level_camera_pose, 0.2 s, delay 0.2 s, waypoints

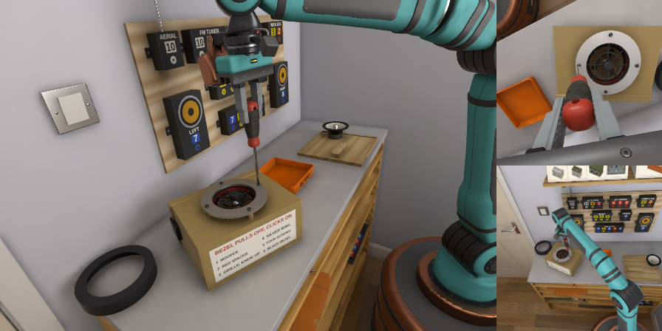R -11 161 543, 1 100 0, -72 1 -70, 30. Camera 1301, -5 46 89, 99 10 0
R497540386501600500428501430030

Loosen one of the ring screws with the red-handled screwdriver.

R497541385501600500528500404021
